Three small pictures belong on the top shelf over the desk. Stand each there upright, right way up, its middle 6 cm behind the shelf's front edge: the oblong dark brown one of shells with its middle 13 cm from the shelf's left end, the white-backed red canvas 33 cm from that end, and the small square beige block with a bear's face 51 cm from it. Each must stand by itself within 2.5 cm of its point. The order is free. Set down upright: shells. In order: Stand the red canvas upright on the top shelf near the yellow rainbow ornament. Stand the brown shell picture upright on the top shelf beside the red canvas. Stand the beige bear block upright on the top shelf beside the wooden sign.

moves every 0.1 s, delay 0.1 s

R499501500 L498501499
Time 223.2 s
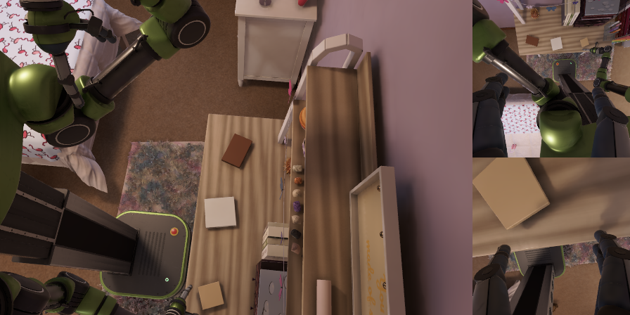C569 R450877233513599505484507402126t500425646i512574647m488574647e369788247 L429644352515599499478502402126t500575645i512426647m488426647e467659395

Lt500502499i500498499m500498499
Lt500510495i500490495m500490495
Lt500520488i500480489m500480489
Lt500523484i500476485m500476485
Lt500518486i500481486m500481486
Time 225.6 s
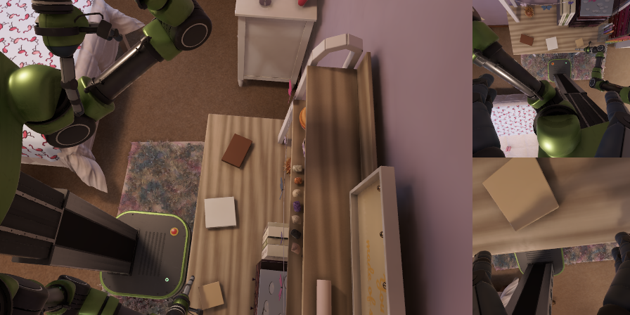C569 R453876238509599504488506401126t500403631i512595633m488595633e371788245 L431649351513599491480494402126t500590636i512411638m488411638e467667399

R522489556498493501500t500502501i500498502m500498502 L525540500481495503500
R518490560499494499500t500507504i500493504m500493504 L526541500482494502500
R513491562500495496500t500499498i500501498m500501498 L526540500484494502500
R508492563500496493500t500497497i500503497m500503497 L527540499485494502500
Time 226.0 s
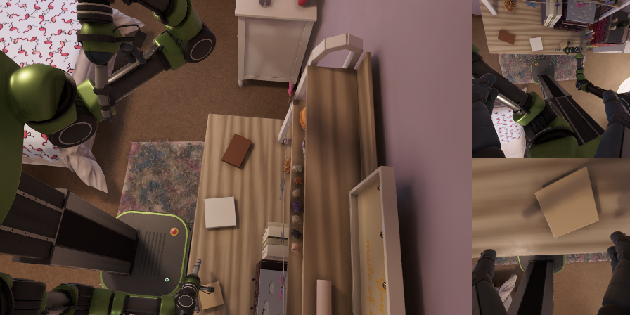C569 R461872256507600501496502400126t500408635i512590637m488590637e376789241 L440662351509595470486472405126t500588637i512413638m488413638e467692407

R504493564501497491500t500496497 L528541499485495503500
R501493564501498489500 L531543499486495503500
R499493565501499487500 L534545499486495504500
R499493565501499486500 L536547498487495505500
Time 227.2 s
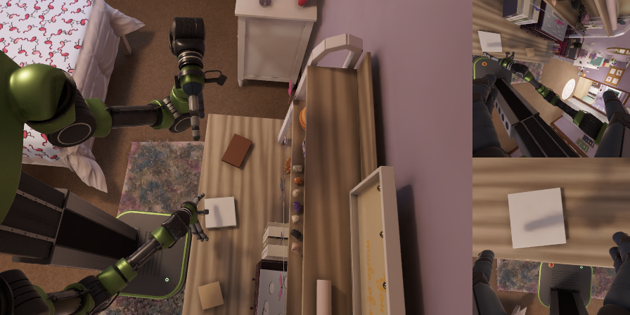C569 R465867323541591503508500400126t500406633i512593634m488593634e388789245 L474705350507569428510428432126t500588637i512413638m488413638e446762387

R506515504
R505512499
R503508499
hold
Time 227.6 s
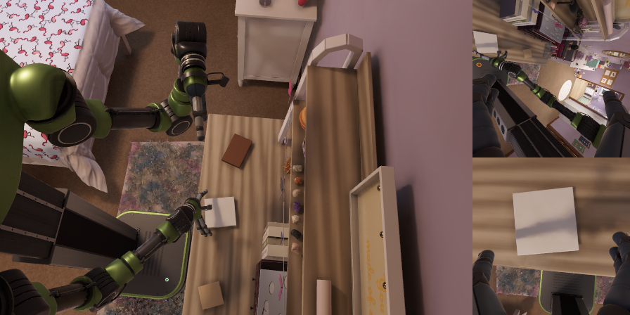C569 R468872327542591503509499400126t500406633i512593634m488593634e392788250 L475706350508567426511426434126t500588637i512413638m488413638e444764386

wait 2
L499500499
hold
R499501498
hold
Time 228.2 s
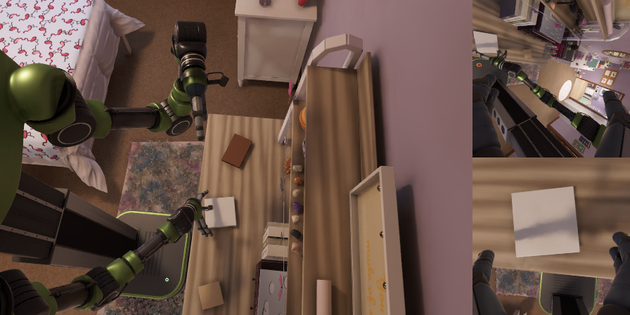C569 R469873327542591503509500400126t500406633i512593634m488593634e393788250 L475706350508567426511426434126t500588637i512413638m488413638e445764386

hold
hold
R501502502
R502503505
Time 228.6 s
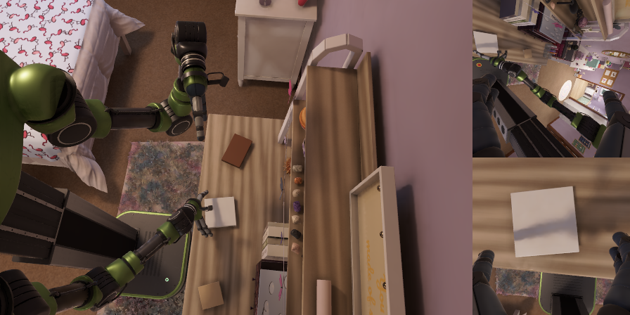C569 R469873327542591503509500400126t500406633i512593634m488593634e393788250 L475706350508567426511426434126t500588637i512413638m488413638e445764386

R505505507501500500500
R506507507
R507512505
R507515503
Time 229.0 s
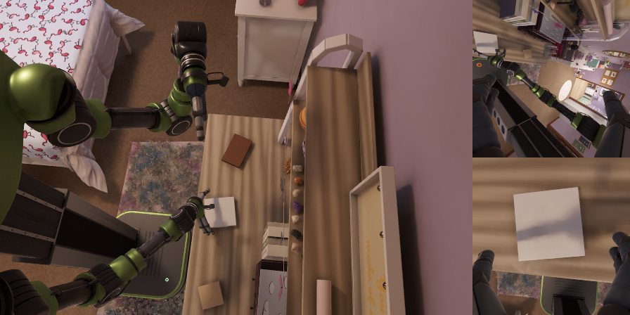C569 R471875329542591504509500400126t500406633i512593634m488593634e395787253 L475706350508567426511426434126t500588637i512413638m488413638e445764386

R507516500
R506514500
R504510499
R502507500
